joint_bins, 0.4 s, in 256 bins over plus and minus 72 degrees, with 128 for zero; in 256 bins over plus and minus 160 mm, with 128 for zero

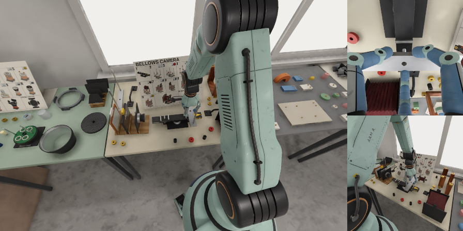R joints 14 33 115 -3 26 38, 426 -124 106, 1 -5 -100, 64 -76 4, 42, tips 0 -32 145, 23 8 144, -27 15 147. Torso joints 310. Base. Camera 33 177 771, 50 -26 -83, -46 -89 0

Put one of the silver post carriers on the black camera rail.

128 131 126 127 129 129 49 128 128 128 128 129 128 128 128 128 128 128 128 128
